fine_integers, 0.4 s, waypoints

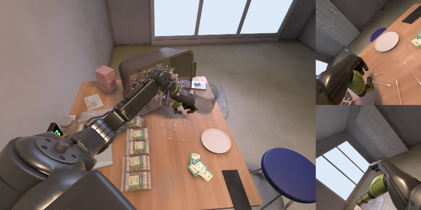R 514 -167 377, 57 82 -8, 82 -55 13, 96, tips 15 -12 123, 21 106 124, 4 106 125, -13 107 122, -28 104 102. L 546 293 44, 6 0 -100, -67 74 -4, 10, tips 17 -29 107, 18 -65 108, 6 -43 74, -10 -40 66, -21 -40 59. Camera 83 54 603, 54 46 -71, 65 -76 0
51357,-16688,37722,-16831,-10309,-16681,9600,1492,-1201,12307,2112,10563,12425,394,10631,12533,-1256,10666,12163,-2815,10434,10224,54596,29284,4399,-11086,28815,-270,980,1718,-2932,10653,1768,-6497,10804,649,-4327,7424,-1011,-4041,6601,-2126,-3950,5902

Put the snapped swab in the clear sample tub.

51353,-16685,37723,-16812,-10311,-16699,9600,1492,-1200,12307,2113,10562,12425,393,10631,12533,-1256,10666,12164,-2816,10434,10224,53697,29290,2303,-11153,29329,-248,996,1722,-2915,10688,1723,-6449,10799,646,-4328,7434,-1015,-4036,6576,-2134,-3963,5845
